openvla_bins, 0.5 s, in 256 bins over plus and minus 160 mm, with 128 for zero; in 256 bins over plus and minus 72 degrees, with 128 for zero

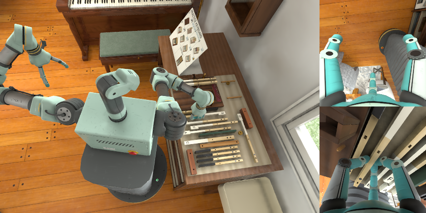R 231 66 1177, -5 47 88, 14 88 -46, 7, tips 0 -16 145, 6 7 141, -5 7 142. L -580 -183 953, -5 47 88, 84 -46 29, 142, tips 0 82 147, 71 -41 147, -71 -41 147. Base. Camera 1082, 5 -47 -88

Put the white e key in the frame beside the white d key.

131 100 75 128 128 128 22 128 128 128 126 128 127 130 128 127 128 128 128 128 128 128 255 128 128 128 128 128 128 128 128 128 128 128 128
